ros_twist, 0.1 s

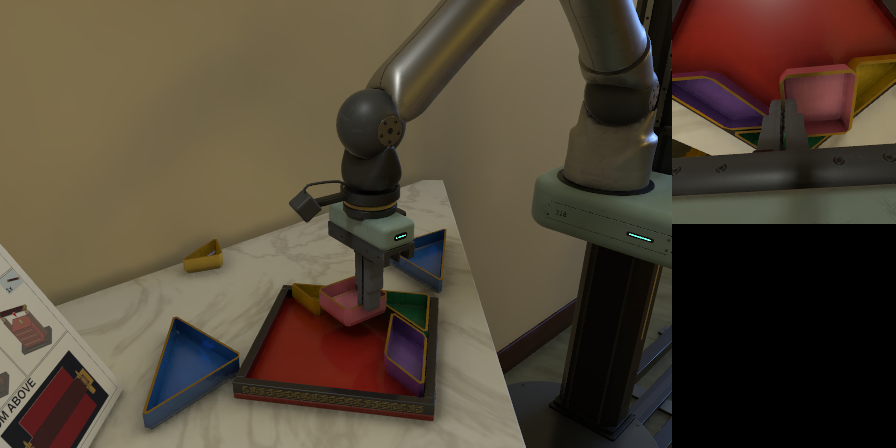R 633 -18 64, 0 0 -100, -12 -99 0, 2. Camera 1093 437 449, -61 -68 -40, -74 67 -1

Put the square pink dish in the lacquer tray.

twist: {linear: {x: -0.004, y: -0.003, z: -0.046}, angular: {x: 0.00, y: 0.00, z: 0.00}}
gripper: {position: 0.000}
